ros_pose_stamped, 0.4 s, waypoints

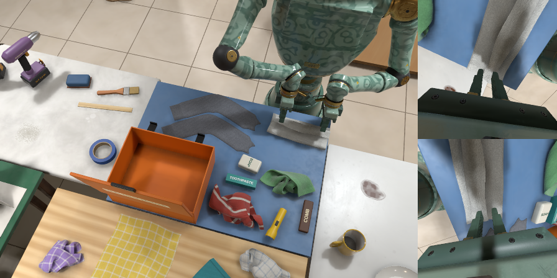R 316 -67 56, 34 -1 -94, 94 7 34, 20. L 325 102 67, 29 0 -96, -95 -8 -29, 20. Base. Camera 1170 -130 1368, -46 -14 -88, -26 97 -2
right_pose: {position: {x: 0.3164, y: -0.0668, z: 0.0563}, orientation: {x: 0.670, y: 0.721, z: 0.116, w: 0.129}}
right_gripper: {position: 0.0204}
left_pose: {position: {x: 0.3249, y: 0.1021, z: 0.0668}, orientation: {x: -0.726, y: 0.672, z: -0.108, w: 0.100}}
left_gripper: {position: 0.0197}
base: {forward: 0.0000, left: 0.0000, turn_left: 0.000}

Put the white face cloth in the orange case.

right_pose: {position: {x: 0.3487, y: -0.0542, z: 0.0496}, orientation: {x: 0.681, y: 0.731, z: 0.028, w: 0.030}}
right_gripper: {position: 0.0004}
left_pose: {position: {x: 0.3574, y: 0.0897, z: 0.0513}, orientation: {x: -0.733, y: 0.679, z: -0.028, w: 0.027}}
left_gripper: {position: 0.0005}
base: {forward: 0.0001, left: 0.0001, turn_left: 0.000}
